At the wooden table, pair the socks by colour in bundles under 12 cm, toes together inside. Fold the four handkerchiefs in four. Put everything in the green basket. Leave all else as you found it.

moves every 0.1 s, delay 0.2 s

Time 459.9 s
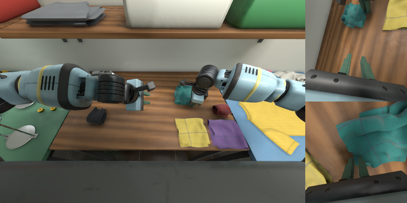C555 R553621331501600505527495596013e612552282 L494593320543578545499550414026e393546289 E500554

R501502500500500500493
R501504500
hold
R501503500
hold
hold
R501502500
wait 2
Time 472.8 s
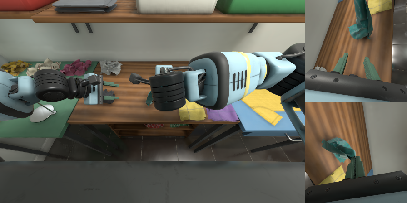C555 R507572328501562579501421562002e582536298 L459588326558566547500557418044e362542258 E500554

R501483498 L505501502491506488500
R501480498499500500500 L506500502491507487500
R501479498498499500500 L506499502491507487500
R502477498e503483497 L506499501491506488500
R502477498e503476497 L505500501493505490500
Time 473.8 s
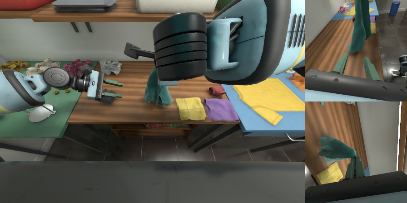C555 R508550326500564577500423564002e585519295 L464587327585550518500535406044e365550261 E500554

R503473499e504477491 L502501500
R504472498e504484493 L503501499
R505473499e503485493 L503501500
R504475500e502487494 L503501500
R504478499 L502502500
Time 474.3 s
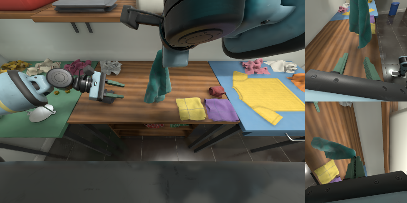C555 R510536325500564577500423564002e586508290 L466588327585550518500534406044e366550262 E500554

R503483499 L502501500
R502488500
hold
R500498500
R500500500
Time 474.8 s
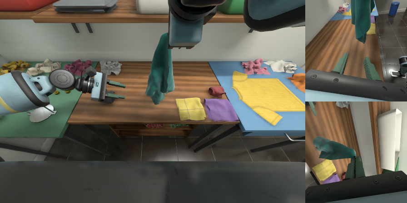C555 R512527325500564577500423564002e587505289 L467589327585550518500534406044e366550263 E500554

hold
hold
hold
R500500501
hold
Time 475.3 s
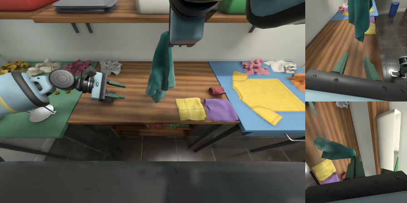C555 R512526325500564577500423564002e587505288 L467589327585550518500534406044e366550263 E500554

hold
hold
hold
hold
hold
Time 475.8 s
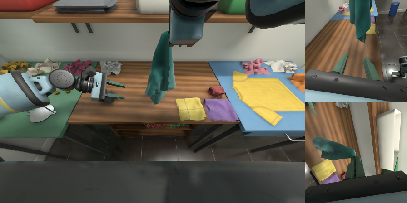C555 R512526325500564577500423564002e587505289 L467589327585550518500534406044e366550263 E500554

hold
hold
hold
hold
hold
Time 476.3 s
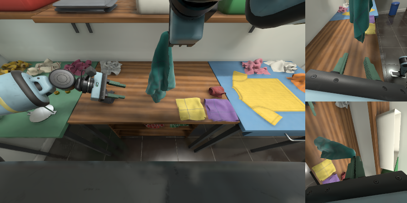C555 R512527325500564577500423564002e587505289 L467589327585550518500534406044e366550263 E500554

hold
hold
hold
hold
hold
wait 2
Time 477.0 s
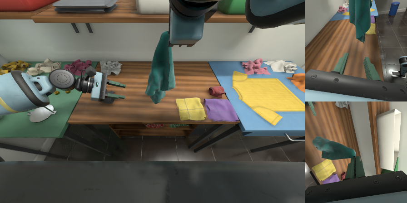C555 R512526325500564577500423564002e587505289 L467589327585550518500534406044e366550263 E500554

hold
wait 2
R499500502 L499498499499497501500
R497500503 L498496497498494503500
R495501504 L497494496497492505500
R493501505 L496493495496489506500
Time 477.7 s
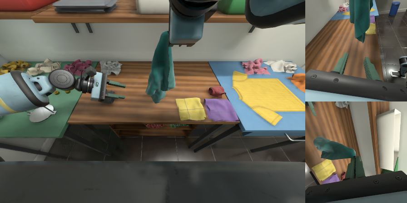C555 R511526325500564577500423564002e587505289 L466588327583551520503533406044e365548262 E500554

R493500506 L496492494496487507500
R492500507 L496490493496487506500e498478497
R492501507500500501500 L496490494496486506500
R493501507 L497491494496486505500
R493501507 L497492495496486504500
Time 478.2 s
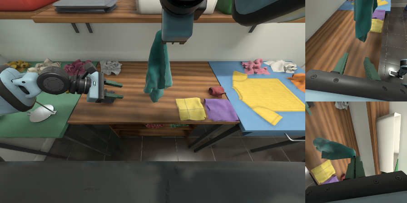C555 R507527329500564577500423564002e583506290 L464584324571562534520528406044e363538260 E500554

R493500506 L497492496497486504500
R492500506 L497492497497486503500
R493500506 L498492497498486503500
R493501506 L498493498498486502500
R494500506 L498493499499487501500
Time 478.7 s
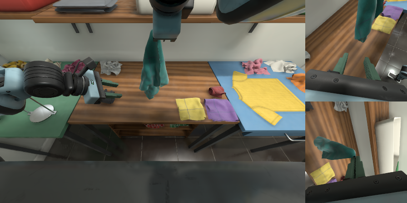C555 R503527332500565576500424565002e579506291 L463580321555569547542525413044e364535261 E500554

R494500505 L498493500499487501500e506493508
R493500505 L499494501500487501500
R494500505e493497500 L500495501500487501500
R494499505 L502494501501487500500
R494500505 L504495501501487499500
